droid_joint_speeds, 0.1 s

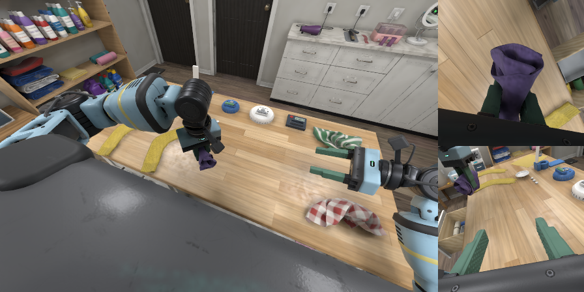R joints 37 28 -7 110 -88 79 -48, 464 -143 1017, 17 92 -34, 98 -18 -2, 68. L joints 86 45 -70 125 79 -102 121, 381 184 975, 1 1 -100, -71 71 0, 22. Torso joints 472. Base. Head 22 52. Camera 139 28 1385, 57 23 -79, 37 -93 0

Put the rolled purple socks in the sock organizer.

[0.00, 0.00, 0.00, 0.00, 0.00, 0.00, 0.00, 0.38, 0.00, 0.00, 0.00, 0.00, 0.00, 0.00, 0.00, 0.82, 0.000, 0.000, 0.045, 0.00, 0.00, 0.00]
